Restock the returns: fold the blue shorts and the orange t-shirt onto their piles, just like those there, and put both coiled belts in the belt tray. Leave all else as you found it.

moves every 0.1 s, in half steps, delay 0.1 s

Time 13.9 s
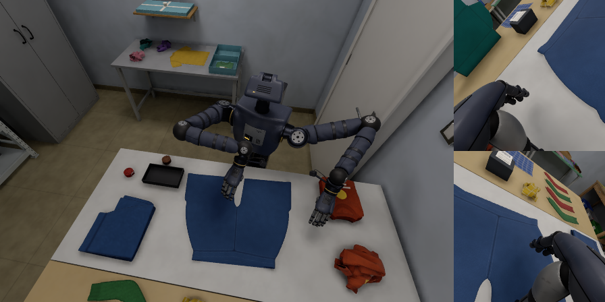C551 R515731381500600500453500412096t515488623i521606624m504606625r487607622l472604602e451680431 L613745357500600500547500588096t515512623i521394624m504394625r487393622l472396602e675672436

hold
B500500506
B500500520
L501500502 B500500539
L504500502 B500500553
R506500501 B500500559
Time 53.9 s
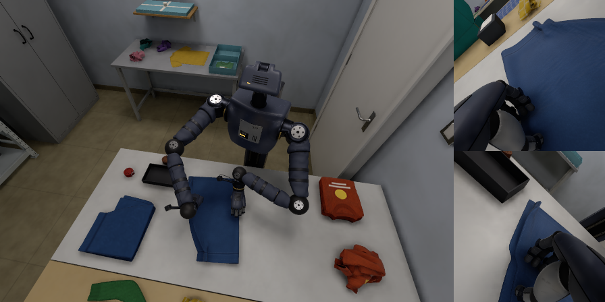C551 R459772375500600500506500600037t515519625i521572625m504572625r487568622l472573609e439699419 L515772372500600499506501600037t515480624i521427625m504427625r487432622l472429609e587725358

Rt501507500i500495500m500495500r500494500l500495500 Lt500495500i500506500m500505500r500506500l500505500
Rt501507499i500495500m500495500r500494500l500495500 Lt500494500i500506500m500505500r500506500l500505500
Rt501507499i500495500m500495500r500494500l500494500 Lt500494500i500506500m500505500r500506500l500505500
Rt500507499i500494500m500495500r500494499l500494500 Lt500494500i500507500m500505500r500506500l500505500
Ri500494500m500495500r500494499l500494500 Lt500493499i500507499m500505500r500506499l500505500
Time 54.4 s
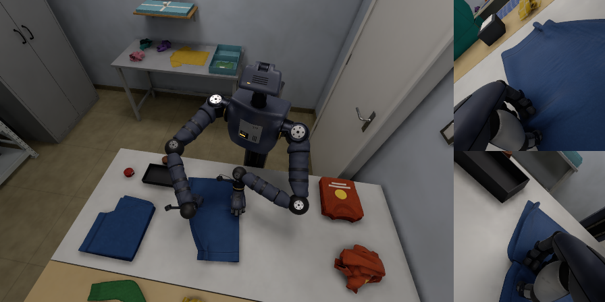C551 R459772375500600500506500600024t515526625i521565626m504565625r487559622l472565609e439699419 L515772372500600499506501600025t515474625i521434626m504433625r487442622l472437609e587725358

Rt500505500i500494500m500495500r500494500l500494500 Lt500493499i500508499m500505500r500506499l500505500
Rt500505500i500493500m500495500r500495500l500494500 L501506502t500493499i500508499m500505500r500506500l501506500
Rt500506500i500493500m500495500r501494500l501494500 Lm500505500r500505500l501506500
Rt500507500i500492499m500494500r501494499l501494500 Lt500498500i500507500m500505500r500504500l500506500
Rt501507500i500491499m500494500l501494500 Lm500505500l500505500
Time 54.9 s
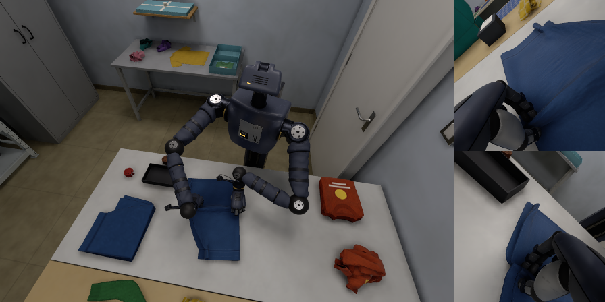C551 R459772375500600500506500600013t514531625i521558627m504559626r487551622l472556610e439699419 L515772372500600499506501600014t515469625i521441626m504439625r487450622l473445609e587725358

Ri500491498m500494499l500495500 Li500502499m500505500l500504500
Rt501504499i500491498m500494499 Lm500506499
Ri500497499m500494500 Lm500506499
Rm500494500 Lt500495499i500504499m500501499r500498500l500499500
Rt501507498i499498499m500496499 Lt501483495i499510497m500503498l500498500
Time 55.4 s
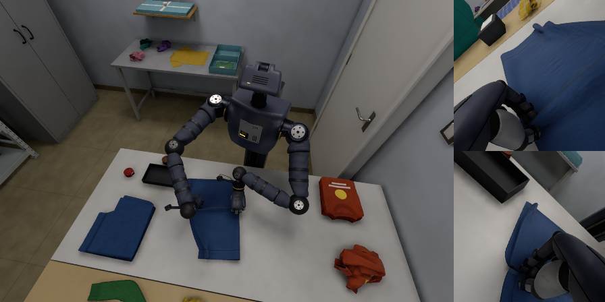C551 R459772375500600500506500600007t514530626i522552626m504553626r488548622l472549610e439699419 L515772372499600499506501600012t515470625i521442626m504444626r487453622l472451609e587725358

Rt502521494i499491496m500496497 Lt503471489i499516494m500507496
Rt504534488i498484493m501493495 Lt504463483i499521491m500510495
Rt505542481i498480490m501491494 Lt504466484i499520491
Ri497481491 Lt503469485m501509496
Rt506541481m501490495
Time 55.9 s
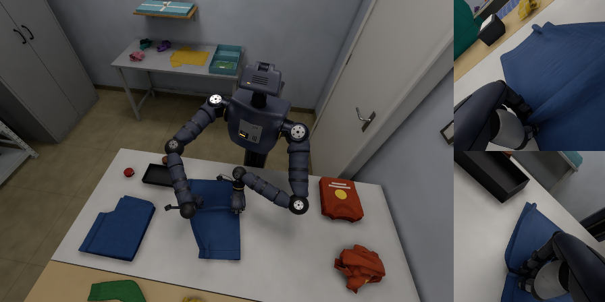C551 R459772375501600499506500600004t514531626i523548625m504551625r488547622l472549610e439699419 L515772372499600499506501600004t515463623i516444625m503445625r487450622l472449609e587725358

Lm501509496
Li503521492r501501500l500501500
Lt504469486m501510496
Lt504469485
Lt502468485i496521491r500502499
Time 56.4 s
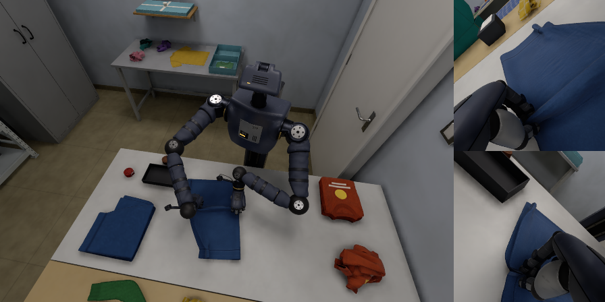C551 R459772375500600499506501600003t514533625i522550626m506552626r488548622l472549610e439699419 L515772372499600499506501600004t517463624i523444626m504445625r488450622l472449609e587725358

Lt501467484m500511495l500501500
L500506500502500499500r500502500
hold
R498502501 L500504500i496522490
R498494501 L500494500
R498482501 L500482500
R500468500 L500468500e493478488
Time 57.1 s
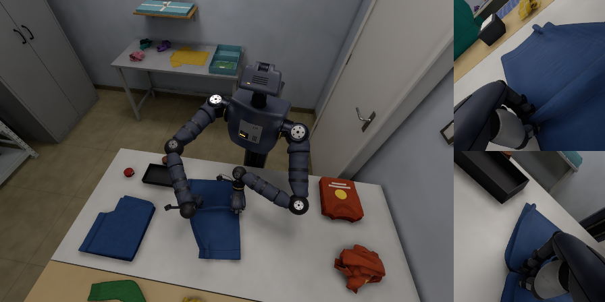C551 R459771375500600500506500600003t514533625i522550626m506552626r488548622l472549610e439699419 L515770372500600500506500600003t518463624i523444626m504446625r488452622l472451609e586725357

R500456500 L500458500e487462480
R500452500e493470500 L501454502e486454478
R498454501e493466500 L501454502e489452478
R498456501e494462499 L500454500e487448480
R498456501500502500500e496462501 L500456500500502500500e488446481
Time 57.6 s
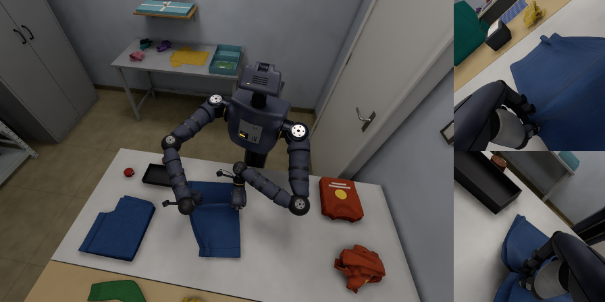C551 R459759375500600500506500600003t514533625i522550626m506552626r488548622l472549610e437692420 L515759372500600500506500600003t518463624i523444626m504446625r488452622l472451609e584715353

R501456502e496466501 L499454498e488444484
R501456502e497470502 L500454500e489444486
R500456503e498464501 L498456501e490444487
R498458501501502502500e498462501 L498460501502502499500e494450489
R498466501e500472503 L500468500e495458494
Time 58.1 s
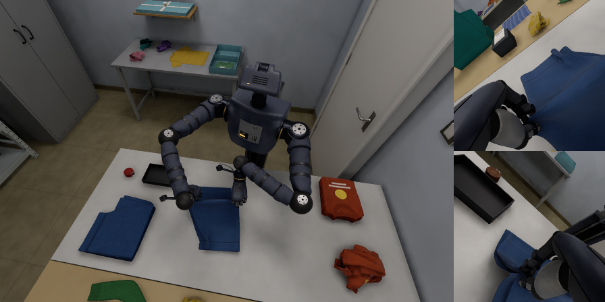C551 R459747375500600500507500600003t514533625i522550626m506552626r488548622l472549610e435682421 L515747372500600500507500600003t518463624i523444626m504446625r488452622l472451609e581700349

R501478502 L500478500e495468496
L500488500
R500498500
hold
hold
hold
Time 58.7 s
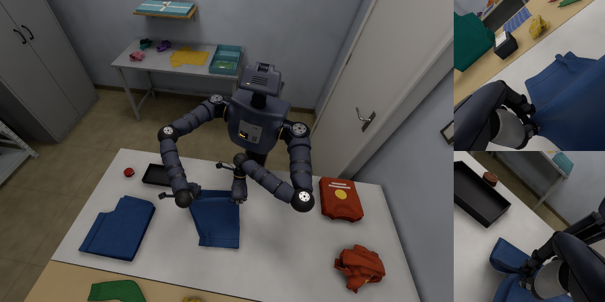C551 R459743375500600500508500600003t514533625i522550626m506552626r488548622l472549610e435678421 L515743372500600500508500600003t518463624i523444626m504446625r488452622l472451609e580693348

R500480500 L502482499498502501500e502476499
R499458498500502500500e501470502 L500460497496502501500e498446494
R497436500499506498500e502450506 L500436493494504502500e500408497
R497422500500508500500e503446508 L500420490493508500500e509382506
R497412500500508500500e507438510 L498410484493508500500e518368514
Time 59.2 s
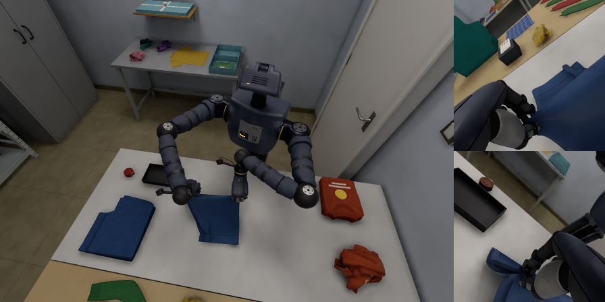C551 R458733375500600500510500599003t514533625i522550626m506552626r488548622l472549610e436672421 L515733370499600497510503599003t518463624i523444626m504446625r488452622l472451609e580682347

R500414500500510500500e509442508 L496414481493510500500e524380522
R501418502500514500500e508448511 L494418475493514500500e534416519
R502426503500520500500e510450513 L492424469493520500500e542452513
R502432506500528500500e506450518 L488430461493526500500
R503436508500532500500e500460520 L486436455492530499500
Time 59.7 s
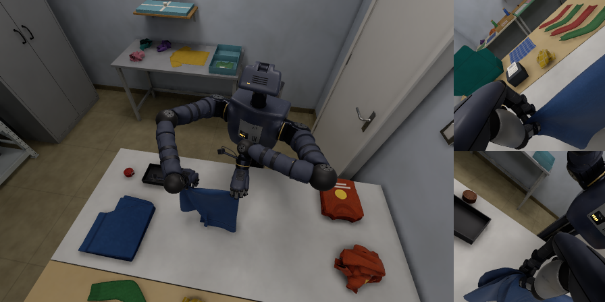C551 R459711376500600500525500597003t513533625i522550626m506552626r488548622l472549610e438657424 L513711363498599490524510597003t518463624i523444627m504446625r488452622l472451609e587656351

R506442511500532500500e494470522 L483442450492532499500
R506448515500532500500e491476524 L480448447492534499500e543510500
R506456515500534500500e489480526 L480456447492534499500e538518497
R507464512500534500500m499489494e486482525 L478464451493532500500e532516499
R508472511500534500500t507539482e488484524 L476472455494532502500e525512496
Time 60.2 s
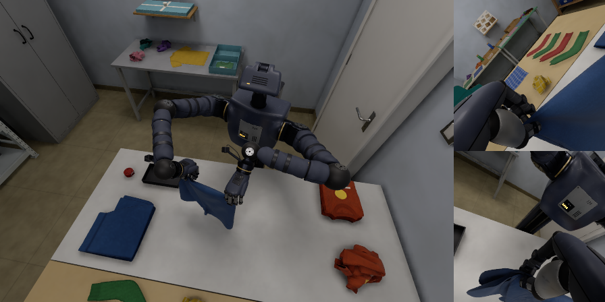C551 R460697379500600500553500585003t512533625i522550626m506552626r488548622l472549610e436649431 L507697349496599484552516584003t519462624i523444627m504446625r488452622l472451609e599655352

R512476509500532500500 L476478458494534502500
R516478508500532500500 L474478459494534502500
R519478506500534500500 L473478460494532502500
R521482504500534500500 L472482463494532502500
R522484503499534498500e483502520 L471486464494534502500
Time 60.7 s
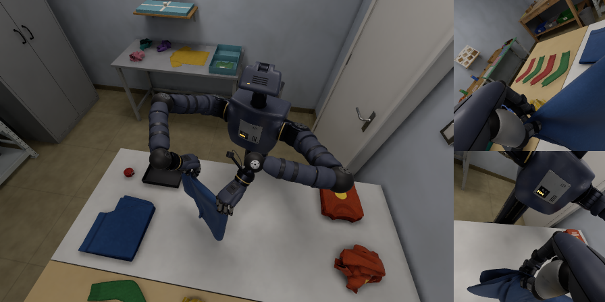C551 R464690381499600500577500564003t511533625i522550625m505553626r488548622l472549610e433645437 L500690338489598481575521563002t520462624i523443627m504446625r488452622l472451609e604659351

R522488503499534498500e477512520 L469488466494534502500
R523492500500532500500e479514518 L469492468496532501500
R522494499500532500500e481514514 L468494471496532501500
R523498498500534500500e481516514 L470496473494534502500
R523498498500534500500e482516513 L471498474495532504500
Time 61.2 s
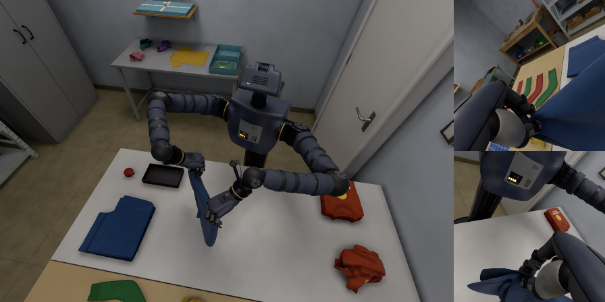C551 R470688381500600500593500537002t510533625i522549625m505553626r487549622l472549610e428647442 L491688329482597482590523536002t521462624i523443627m504447625r488452622l472451609e601663350

R524498495499534498500e484516512 L468500477494532502500
R525500494499534498500e486514511 L466498481494532502500
R525500494500534500500e487514510 L462500483496532501500
R527498492500532500500e490512507 L462500486496534501500
R528498491499532498500e490512507 L463500488494532502500
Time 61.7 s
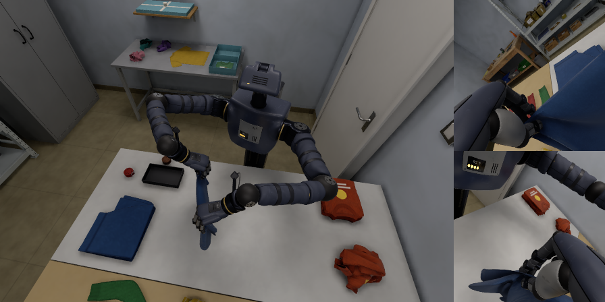C551 R477688379500600500600500505002t509534625i522549625m505553626r487549622l472549610e424651445 L481688323476596484597525506001t522462623i523443627m504447625r488452622l472451609e592668348

R523498490499526498500 L470498490494526502500
R515498494500518500500 L478498494496518501500
R509498498500510500500 L489498498497510500500
hold
hold
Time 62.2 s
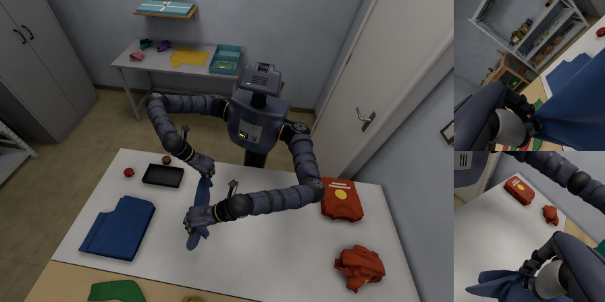C551 R482688377500600500599500487002t509534625i521548625m505553626r487549622l472549610e423652446 L475688321472595486596526488001t523462623i523443627m504447625r488452622l472451609e582672348

hold
hold
hold
hold
hold
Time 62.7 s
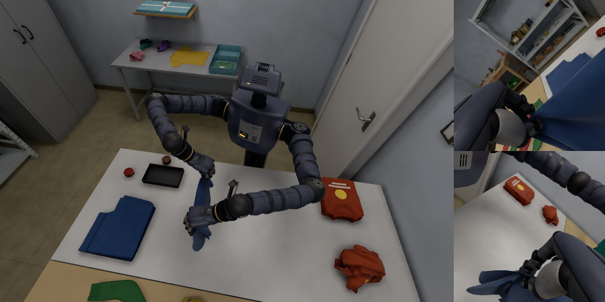C551 R482688377500600500599500487002t509534625i521548625m505553626r487549622l472549610e423652446 L475688321472595486596526488001t523462623i523443627m504447625r488452622l472451609e582672348

hold
hold
hold
hold
hold
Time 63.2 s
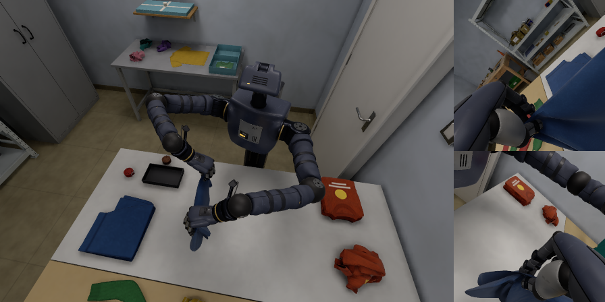C551 R482688377500600500599500487002t509534625i521548625m505553626r487549622l472549610e423652446 L475688321472595486596526488001t523462623i523443627m504447625r488452622l472451609e582672348

hold
hold
hold
hold
hold
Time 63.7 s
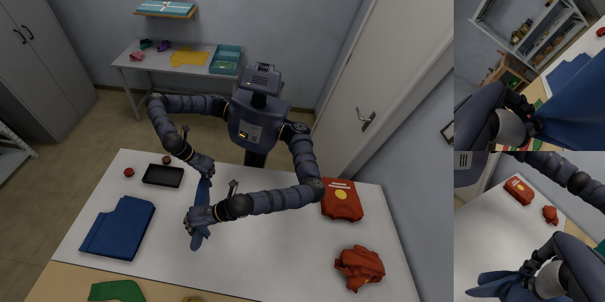C551 R482688377500600500599500487002t509534625i521548625m505553626r487549622l472549610e423652446 L475688321472595486596526488001t523462623i523443627m504447625r488452622l472451609e582672348

hold
hold
hold
hold
hold
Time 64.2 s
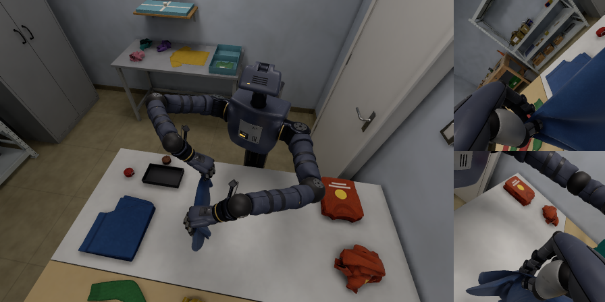C551 R482688377500600500599500487002t509534625i521548625m505553626r487549622l472549610e423652446 L475688321472595486596526488001t523462623i523443627m504447625r488452622l472451609e582672348

hold
hold
hold
hold
hold
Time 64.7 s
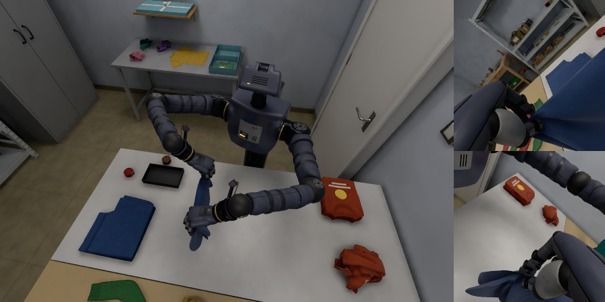C551 R482688377500600500599500487002t509534625i521548625m505553626r487549622l472549610e423652446 L475688321472595486596526488001t523462623i523443627m504447625r488452622l472451609e582672348

hold
hold
hold
hold
B500500498
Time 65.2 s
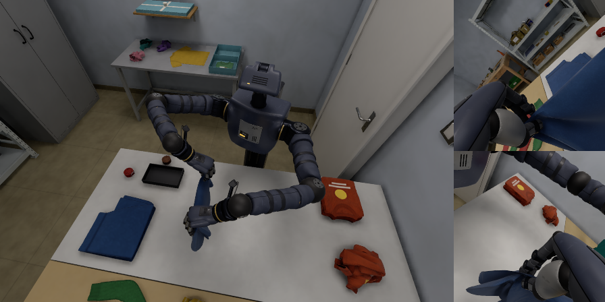C551 R482688377500600500599500487002t509534625i521548625m505553626r487549622l472549610e423652446 L475688321472595486596526488001t523462623i523443627m504447625r488452622l472451609e582672348

B500500493
B500500485
Rr501494497 B500500476
L497500502 B500500468
L495500504 B500500461
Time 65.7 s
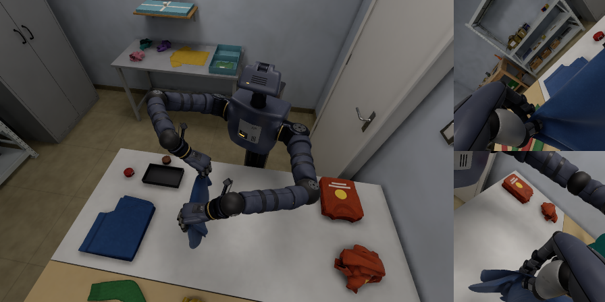C551 R477688380500600500598500482002t509533625i521548625m505553626r487549622l472549610e422652451 L467688325472595487595526483001t523462623i523443627m504447625r488452622l472451609e577672346

B500500454
R500500503 L500498503 B500500447
B500500441
R498498504 Lt497469485 B500500435
B500500431
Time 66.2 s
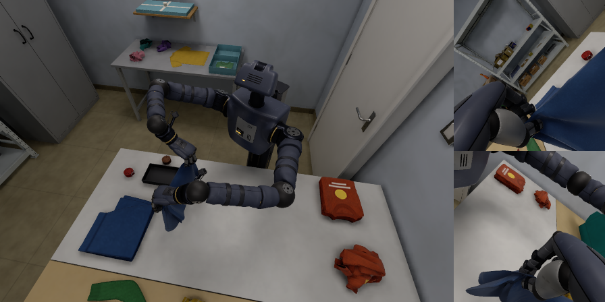C551 R460688396500600500593500463002t509533625i521548625m505553626r487548622l472549610e420652475 L440688344470595493590526464001t523461623i523443627m504448625r488452622l472451609e553672343

L500498503 B500500427
Lt496469485i497524490 B500500423
Lm501509496 B499500420
L500498503 B499500419
Rt511539482 Lt496469485 B500500418
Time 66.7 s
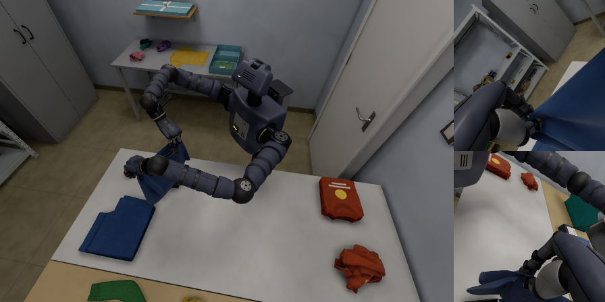C551 R442688425500600500579500438002t508533625i521548625m505553626r487548622l472549610e427652511 L408688381469595502576526440000t524460623i519442627m504448625r488452622l472451609e517672347

Li500526489 B500500417
Lt496469484m500509495 B500500418
L502498499 B500500420
B500500422
B500500425
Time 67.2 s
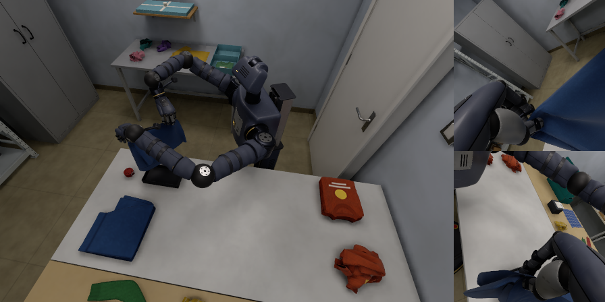C551 R433688459500600500556500417001t507533625i521547625m505553626r487548622l472549610e445652546 L387688428471595511554526420000t525460624i522442627m504449625r488452622l472451609e480672362

B500500430
B500500435
B500500440
B500500446
L500498497 B500500453
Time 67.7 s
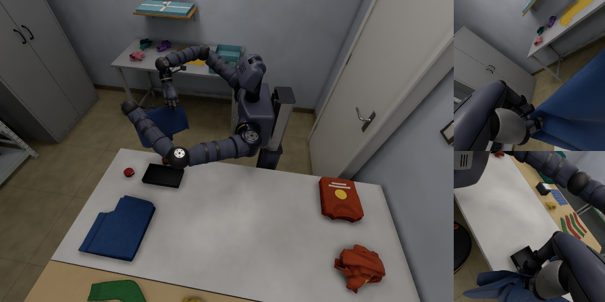C551 R434688489500600500533500406001t507533624i521547624m505553626r487548622l472549610e468652570 L381688470475595518532526409000t526460624i522442627m504450625r488452622l472451609e454672384

Lt494469484 B500500460
L502498496 B500500468
R502498496 B500500476
B500500484
R499500496 L499498496 B500500491
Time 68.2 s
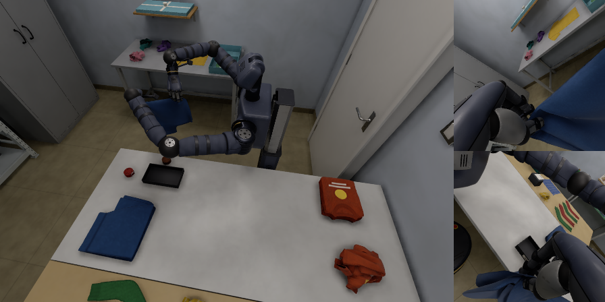C551 R437688503500600500521500402001t506533624i521547624m505553626r487548622l472549610e482652581 L382688491477595521520526406000t526459623i522442627m504450625r488452622l472451609e443672398

B502500498
Lm501508496 B508500500
L499500498 B517500501
B527500501
R494502502 B535500501
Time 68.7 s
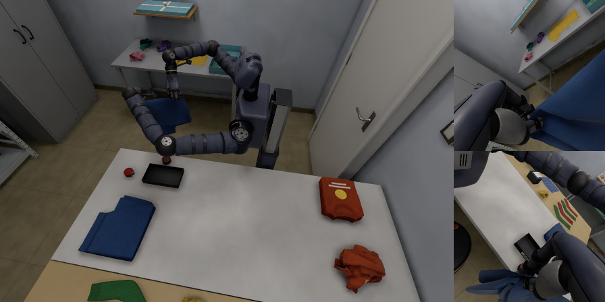C551 R433688504499600500520500402001t506533624i521547624m505553626r487548622l472549610e480652582 L378687493477595522519526405000t526459623i522442627m504450625r488452622l472451609e438672400

B543500501
B549500501
B555500500
B559500500
B563500500
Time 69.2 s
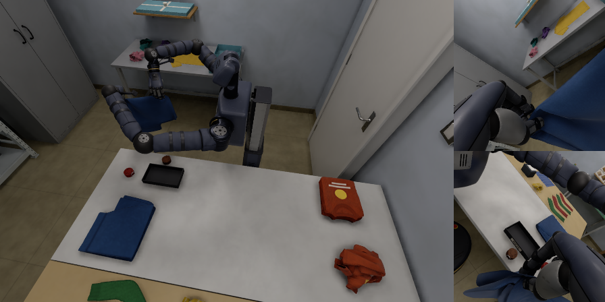C551 R407688509500600500520500402001t506533624i521546624m505553626r487548622l472549610e456652586 L352688497477595522519526405000t526459623i522442627m504450625r488452622l472451609e414672404

B565500500
B567500500
B567500500
B566500500
B563500500
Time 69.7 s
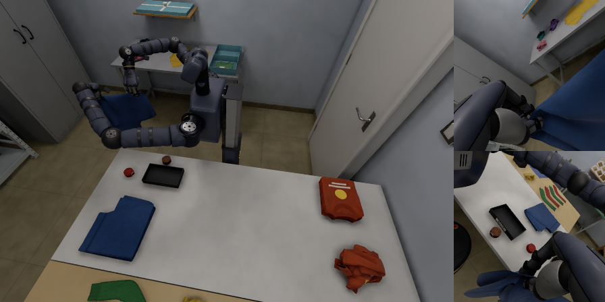C551 R371688515500600500520500402001t506533624i521547624m505553626r487548622l472549610e421652592 L316688503478595522519526405000t526459623i522442627m504450625r488452622l472451609e379672410

B559500500
B555500500
B549500500
B543500500
B535500500
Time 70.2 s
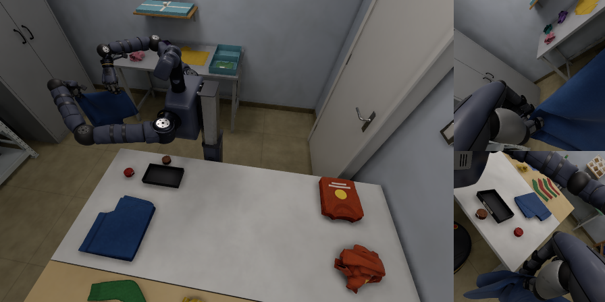C551 R340688520500600500520500402001t506533624i521546624m505553626r487548622l472549610e390652597 L286688508478595522519526405000t526459623i522442627m504450625r488452622l472451609e348672415

B527500500
B519500500
B510500500
B503500501
B500500507
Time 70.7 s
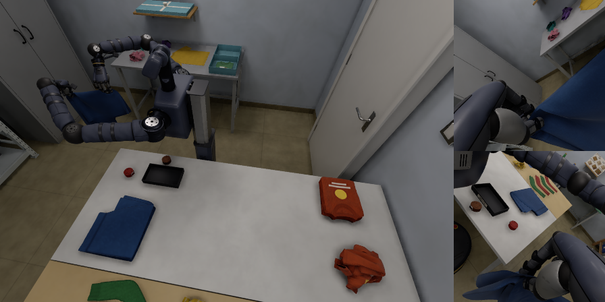C551 R329688522500600500520500402001t506533624i521546624m505553626r487548622l472549610e377652599 L274689510478595521519526405000t526459623i522442627m504450625r488452622l472451609e335672417

B501500515
B502500525
L496502495 B504500533
R498500497 B504500541
B505500548
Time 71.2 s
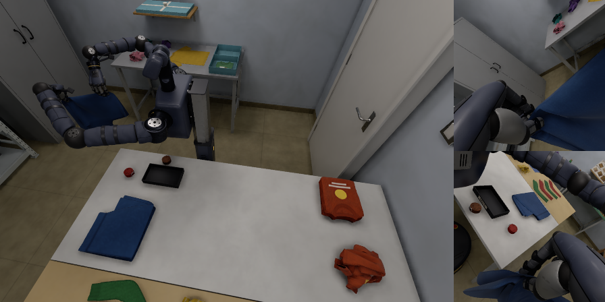C551 R326688512500600500528500404001t507533624i521547624m505553626r487548622l472549610e368652595 L273688496476595519527526407000t526459624i522442627m504450625r488452622l472451609e339672410

R503498498 L503496498 B506500555
R503498498 B506500560
B506500566
L500500497 B507500571
R503498498 B508500575
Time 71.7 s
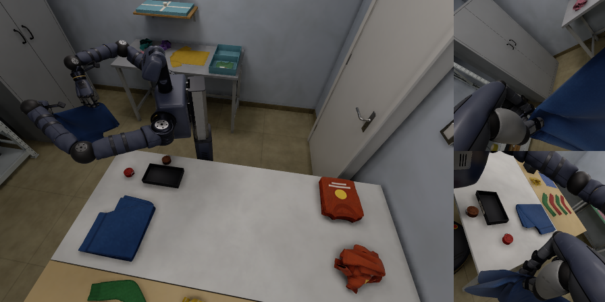C551 R321688486500600500549500413001t507533624i521547624m505553626r487548622l472549610e344652577 L272688458472595514547526416000t526460624i522442627m504450625r488452622l472451609e355672390

Li497527489 B508500578
R502498499 L502498499 B508500581
L502498499500498500500 B509500582
Lt495468484 B509500583
L503498500500500500500m501509495 B509500583
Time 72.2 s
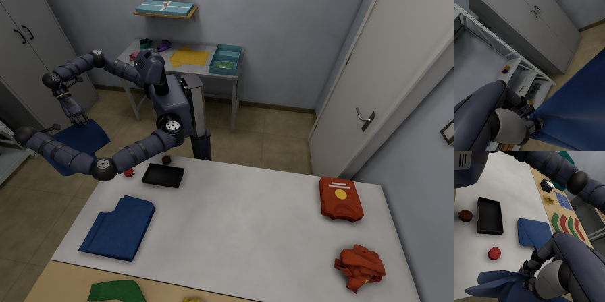C551 R323688450500600500573500431001t508533625i521547624m505553626r487548622l472549610e318652545 L285688409469595505571526434000t525460624i522442628m504450625r488452622l472451609e384672369

B508501582
B508500580
Lt496467483 B508500576
B508500572
B507500568
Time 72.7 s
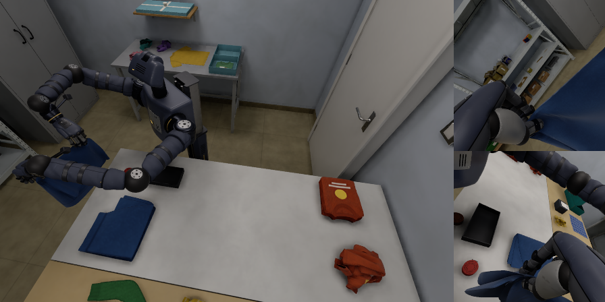C551 R335688417500600500590500456001t508533625i521547625m505553626r487548621l472549610e303652506 L311688367469595496587526458000t524461624i522442628m504450625r488452622l472451609e418672358

B506500563
L500498503 B506500557
B506500549
B505500542
B503500534
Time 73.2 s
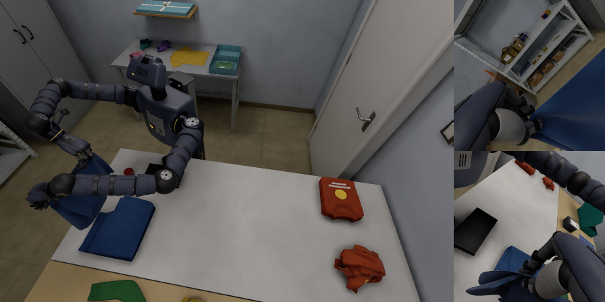C551 R350688396500600500597500476001t509533625i521547625m505553626r487547621l472549610e299652474 L337688342471595489594526477000t523461624i522442628m504449625r488452622l472451609e445672356

R498498504 B503500526
L501496504 B502500517
R498498504 L496498505 B501500509
hold
hold
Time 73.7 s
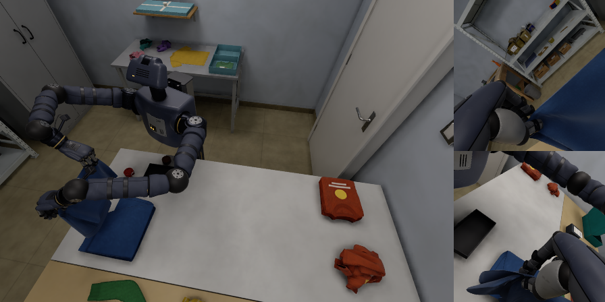C551 R356688390500600500599500484002t509533625i521547625m505553626r487547621l472549610e300652462 L347688335472595487595526484000t523461624i522442628m504449625r488452622l472451609e455672357

L500498500
hold
hold
hold
hold
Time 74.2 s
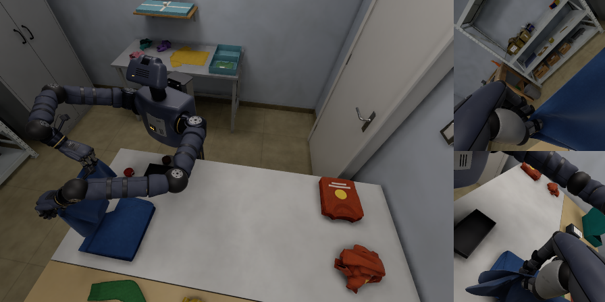C551 R356688390500600500599500483002t509533625i521547625m505553626r487547621l472549610e300652462 L347688335472595487595526484000t523461624i522442628m504449625r488452622l472451609e455672357

hold
hold
hold
hold
hold
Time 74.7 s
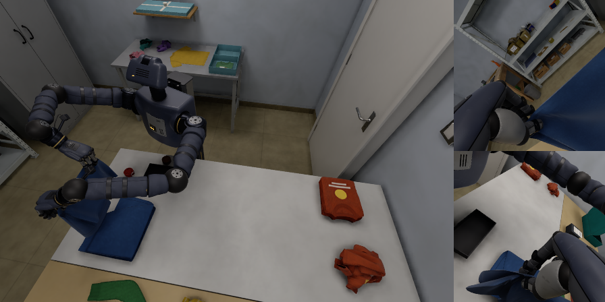C551 R356688390500600500599500483002t509533625i521547625m505553626r487547621l472549610e300652462 L347688335472595487595526484000t523461624i522442628m504449625r488452622l472451609e455672357

hold
hold
hold
hold
hold
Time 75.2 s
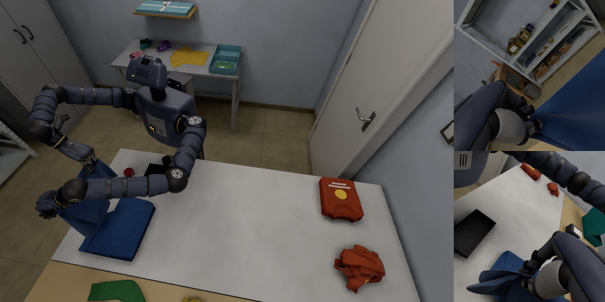C551 R356688390500600500599500483002t509533625i521547625m505553626r487547621l472549610e300652462 L347688335472595487595526484000t523461624i522442628m504449625r488452622l472451609e455672357

hold
hold
hold
hold
hold
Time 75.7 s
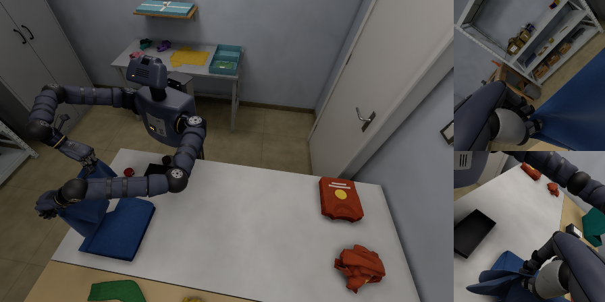C551 R356688390500600500599500483002t509533625i521547625m505553626r487547621l472549610e300652462 L347688335472595487595526484000t523461624i522442628m504449625r488452622l472451609e455672357

hold
hold
hold
hold
hold
